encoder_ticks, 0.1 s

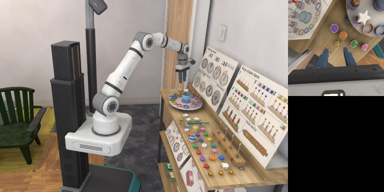R joints -53 34 74 -6 69 86, 475 511 105, 8 -2 -100, -51 -86 -2, 40. Torso joints 290. Base. Camera 473 -1038 655, -16 90 -41, 98 18 2
1444,2437,2889,1985,2828,3021,40,290,0,0,2048

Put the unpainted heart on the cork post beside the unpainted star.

1417,2508,2792,1987,2891,3282,40,290,0,0,2048
